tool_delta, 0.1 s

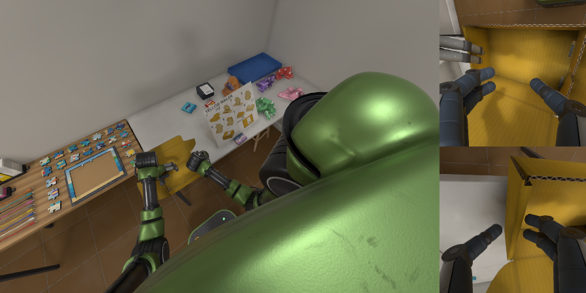R -146 862 389, -36 91 19, -69 -12 -72, 30, tips 0 -24 145, 12 25 147, -12 22 146. L -274 797 298, 37 88 30, -76 47 -46, 49, tips 0 34 145, 12 -33 146, -12 -32 147. Base. Camera 925, 0 86 50, 100 0 0

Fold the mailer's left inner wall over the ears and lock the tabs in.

R485507471493517511500t500500500i500498500m500501501 L505549464507501497501t500500500i500500500m500499500 B500500500
